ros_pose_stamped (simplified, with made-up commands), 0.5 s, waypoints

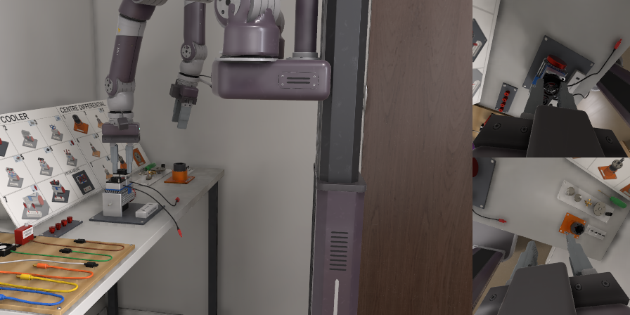R 322 -305 984, 24 -12 -96, 48 -85 22, 52. L 422 -60 882, 0 0 -100, -97 -22 0, 27. Base. Camera -41 1166 1159, 12 -97 -19, -99 -12 1
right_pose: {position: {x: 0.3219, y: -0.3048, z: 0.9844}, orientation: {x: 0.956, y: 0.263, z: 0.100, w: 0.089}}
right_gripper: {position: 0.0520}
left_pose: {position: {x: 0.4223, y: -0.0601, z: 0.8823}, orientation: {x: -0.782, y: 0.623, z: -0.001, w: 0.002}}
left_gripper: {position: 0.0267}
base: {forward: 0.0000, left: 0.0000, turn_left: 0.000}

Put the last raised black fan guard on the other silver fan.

right_pose: {position: {x: 0.3218, y: -0.3048, z: 0.9845}, orientation: {x: 0.956, y: 0.263, z: 0.100, w: 0.089}}
left_pose: {position: {x: 0.4217, y: -0.0596, z: 0.8790}, orientation: {x: -0.782, y: 0.623, z: -0.001, w: 0.002}}
left_gripper: {position: 0.0167}
base: {forward: -0.0001, left: -0.0001, turn_left: 0.000}
